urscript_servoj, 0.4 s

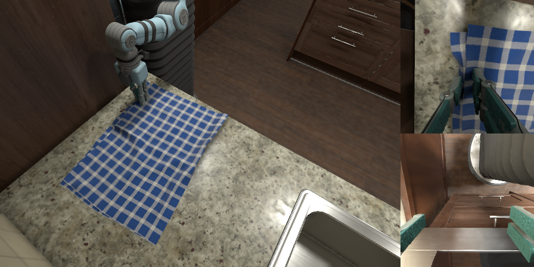R joints -16 13 125 13 -108 8, 222 -253 881, 0 0 -100, 0 100 0, 120. L joints 27 16 83 13 -110 7, 422 315 930, -1 3 -100, -17 98 3, 16. Torso joints 475. Camera 747 768 1527, -46 -28 -85, -57 82 3
servoj([-0.2773, 0.2299, 2.1842, 0.2330, -1.8914, 0.1387]) # right
rq_move(0) # right
servoj([0.4640, 0.2781, 1.4482, 0.2324, -1.9253, 0.1255]) # left
rq_move(220) # left
set_torso([0.475])

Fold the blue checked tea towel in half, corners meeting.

servoj([-0.2754, 0.2293, 2.1828, 0.2324, -1.8928, 0.1381]) # right
servoj([0.4591, 0.2586, 1.4532, 0.2058, -1.9213, 0.1265]) # left
rq_move(233) # left
